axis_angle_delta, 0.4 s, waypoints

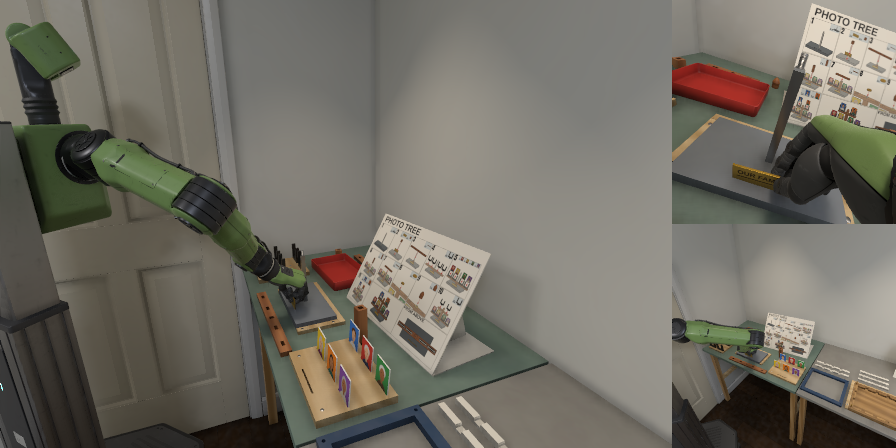R 359 -459 53, 25 15 -95, 63 -78 4, 0, tips 14 40 124, 24 52 126, 5 54 125, -10 38 59. Base. Camera -453 -1004 558, 86 42 -28, 43 -90 -3

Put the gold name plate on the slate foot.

position: -0.2 -0.1 -0.8; rotation: 0.93 -0.25 -0.25 2.1; thumb: 0.3 1.5 -0.5; index: -0.2 -0.8 -0.3; middle: 0.0 -0.6 -0.3; ring: 0.0 0.0 0.1
base: 0.0 0.0 0.0
